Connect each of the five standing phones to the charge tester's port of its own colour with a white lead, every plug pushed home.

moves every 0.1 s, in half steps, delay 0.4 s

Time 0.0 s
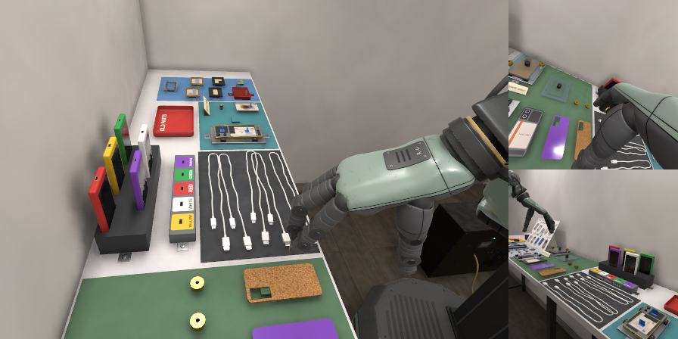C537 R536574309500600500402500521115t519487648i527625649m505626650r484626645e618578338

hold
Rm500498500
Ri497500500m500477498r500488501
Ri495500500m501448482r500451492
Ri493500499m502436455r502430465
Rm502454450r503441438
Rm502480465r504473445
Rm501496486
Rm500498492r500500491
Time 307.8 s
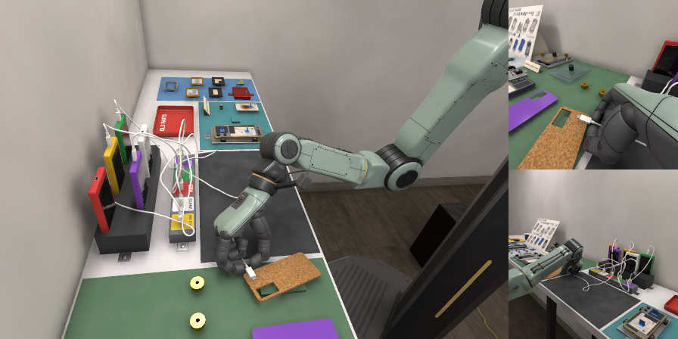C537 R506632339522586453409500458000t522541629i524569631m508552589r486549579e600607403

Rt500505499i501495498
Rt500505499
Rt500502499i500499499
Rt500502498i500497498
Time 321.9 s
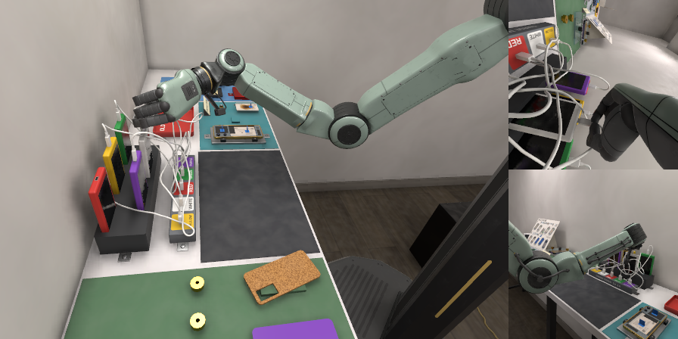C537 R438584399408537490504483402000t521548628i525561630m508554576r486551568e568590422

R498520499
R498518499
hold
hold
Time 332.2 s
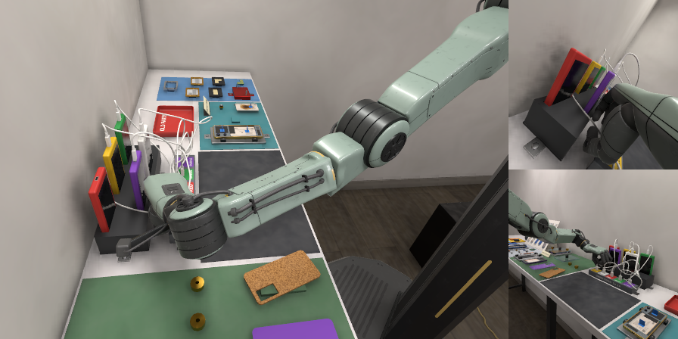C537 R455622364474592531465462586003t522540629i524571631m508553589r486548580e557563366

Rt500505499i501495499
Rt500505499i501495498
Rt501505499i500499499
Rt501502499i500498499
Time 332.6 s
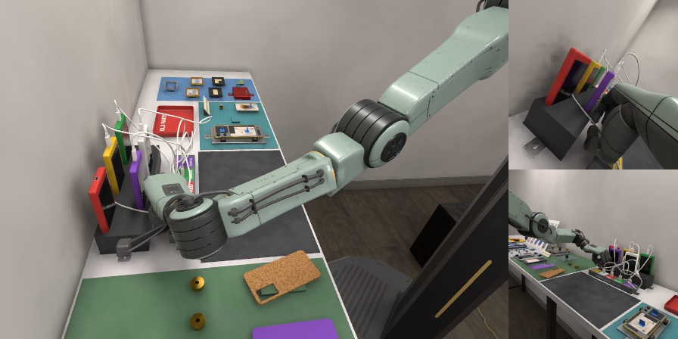C537 R456622364474592531465462586000t522542629i525565631m508553589r486548580e557563366

Rt501506497i501494497m500500497r500501497
Rt502509494i502490494m500499496r500500496
Rt502511494i502489494
Rm500500496r500500497
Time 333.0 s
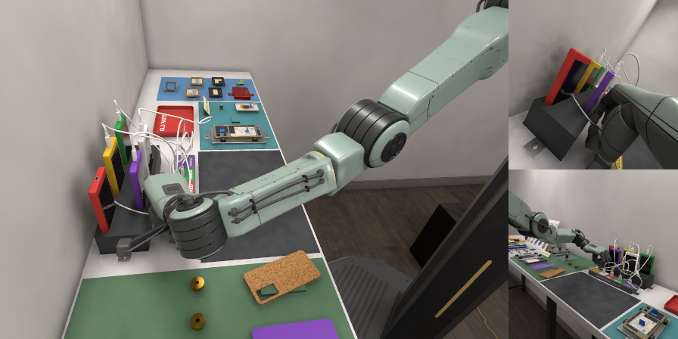C537 R456622364474592531465462586000t522545630i525564631m508553589r486548580e557563366

Rm500500496r500500497
Rm500500496r500500497
Rm500500496r500501497
Rm500500496r500501497
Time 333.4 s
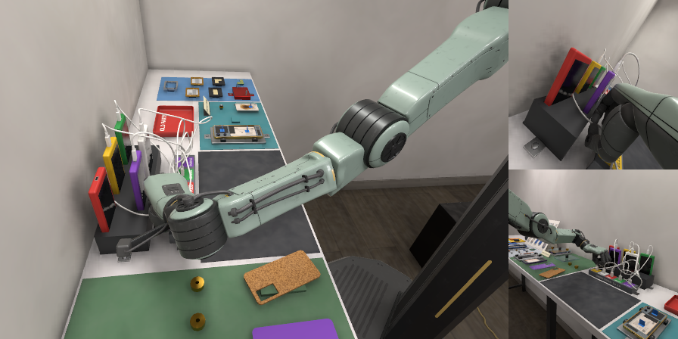C537 R455622364474592531465462586000t523546628i525562630m508552586r487548576e557563366

Rm500500496r500501497
Rm500501497r500501497
Rm500501498r500501497
Rm500501498r500501497
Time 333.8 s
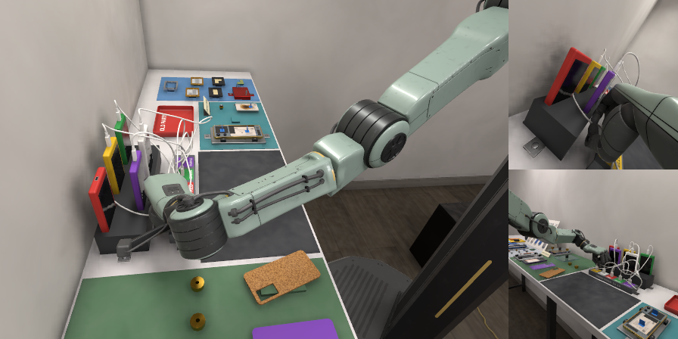C537 R456622364474592531465462586000t523546628i525561630m508552580r486550573e557563366

Rr500501498
R500498500
R504488498
R508478494
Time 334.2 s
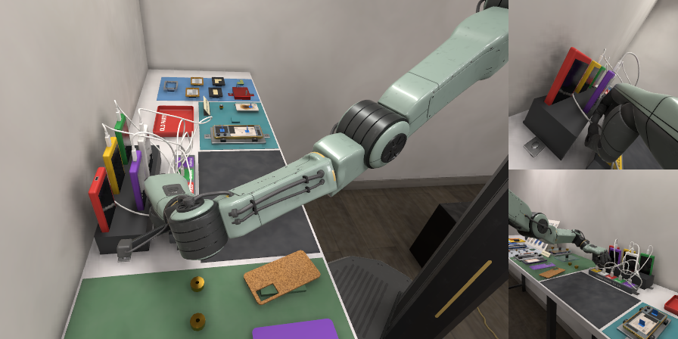C537 R456622364474592531465461586000t523546628i525561630m509553577r486551569e557563366

R512464489
R513452487
R513444487502496501500
R510440490503494503500
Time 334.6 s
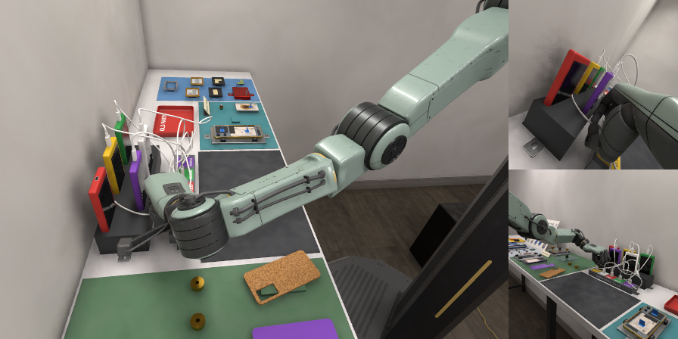C537 R456620363474592531465461586000t523546628i525561630m509554575r486552567e558565366

R508438494504492501500
R504436495504490501500
R503440497504490501500
R500444500503492503500
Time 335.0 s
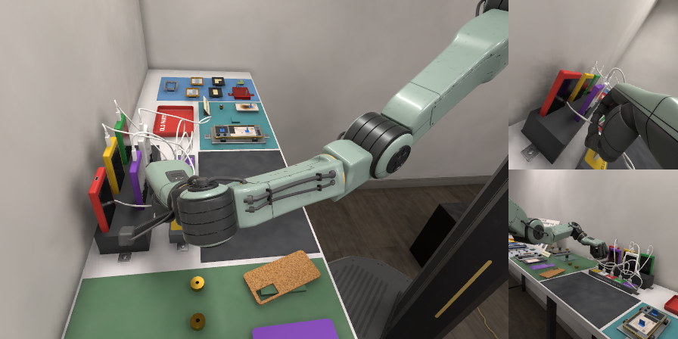C537 R459606360472591531463460584000t523546628i525561630m509554575r486552567e562570366

R499454502502494501500
R499468502
R499484502
hold
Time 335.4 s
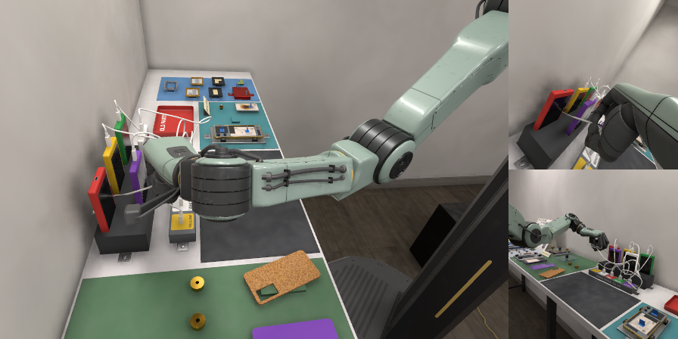C537 R459594360469590531458458580000t523546628i525561630m509554575r486552567e564573366

hold
hold
hold
R499486502500496500500
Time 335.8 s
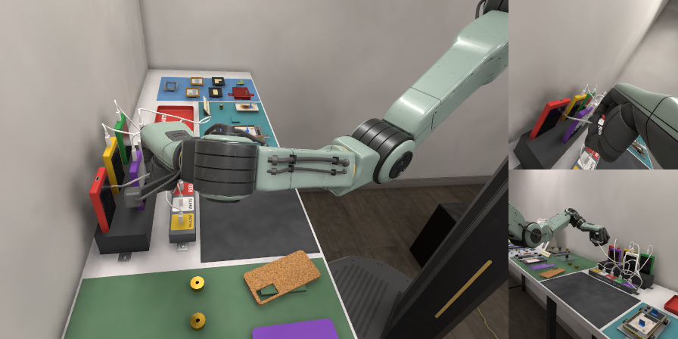C537 R459590360469590531457458580000t523546628i525561630m509554575r486552567e564572366

R496472502498494499500
R491458505497492497500
R488448508497488497500
R487440510495482496500
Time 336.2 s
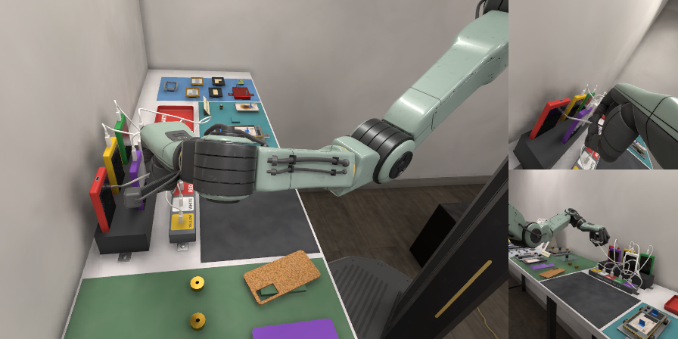C537 R459589360469590531456458579000t523546628i525561630m509554575r486552567e564572367

R485438511493480496500
R484440513494484498500
R484446513495488496500
R487460510497490497500
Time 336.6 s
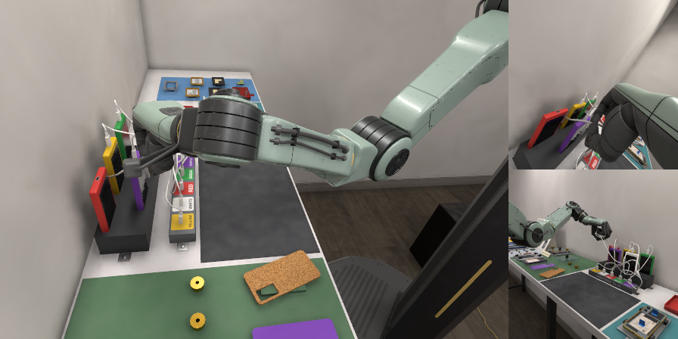C537 R456578361468591525448461576000t523546628i525561630m509554575r486552567e562571368

R492472506
R496486505500498500500
hold
hold
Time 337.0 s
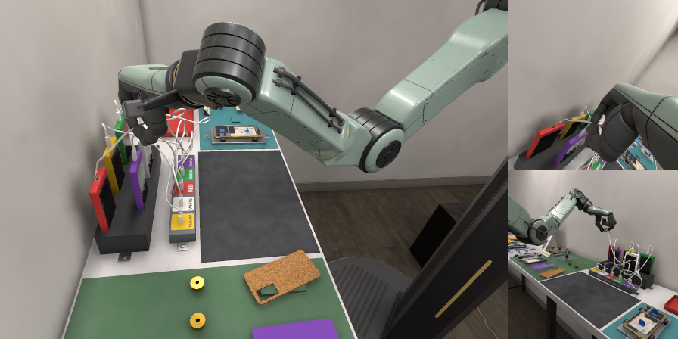C537 R453567363468593518439465571000t523546628i525561630m509554575r486552567e558568370

hold
hold
hold
hold
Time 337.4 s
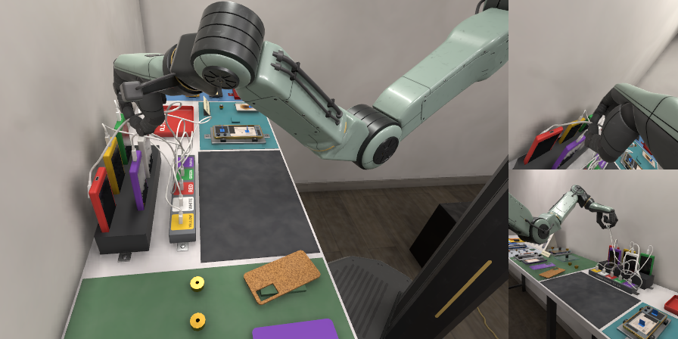C537 R452565364468593518438465571000t523546628i525561630m509554575r486552567e557568371

R500488500499500502500
R500476500499500504500
R501464498498500509500
R503456497499500514500
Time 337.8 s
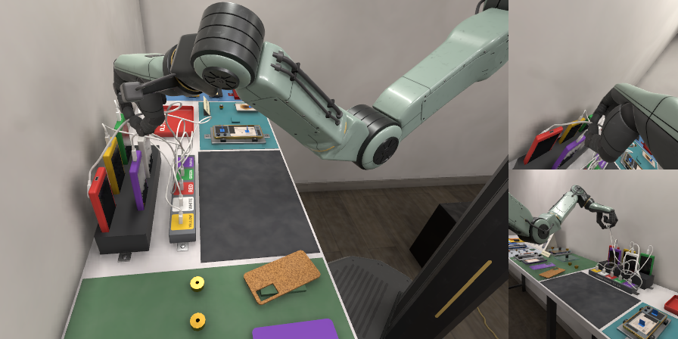C537 R452565364468593518438465571000t523546628i525561630m509554575r486552567e557568371

R507458495497500516500
R514466493499498514500
R525480495501490506500
R537496499503480497500
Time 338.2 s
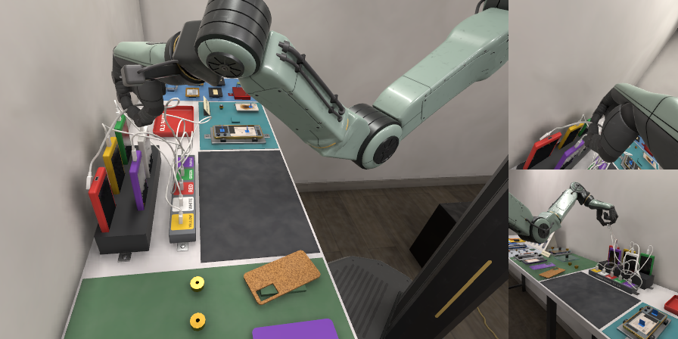C537 R452558363462591517441462571000t523546628i525561630m509554575r486552567e557567370

R549506507506468492500
R560512513507458488500
R563518518507454485500
R565522522507454485500
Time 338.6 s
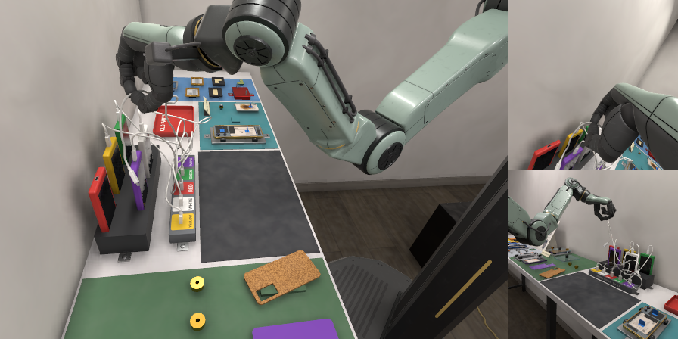C537 R459553362457589512435459564000t523546628i525561630m509554575r486552567e561572370

R567530526509452486500
R566536531509452486500
R565542535507452485500
R565548538507452485500
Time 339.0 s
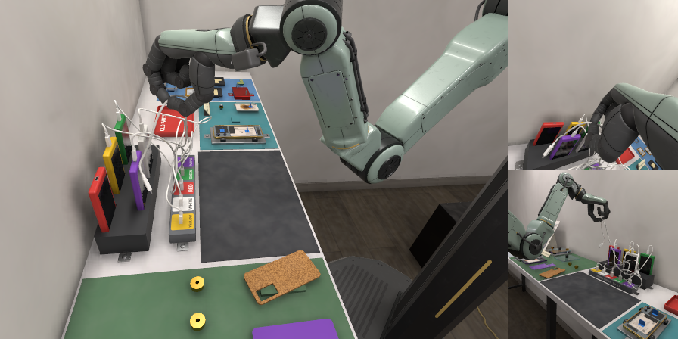C537 R473558366463593504413464534000t523546628i525561630m509554575r486552567e568583379

R562556541506458487500
R557562541505466488500
R546564538502478491500
R535560534501490496500
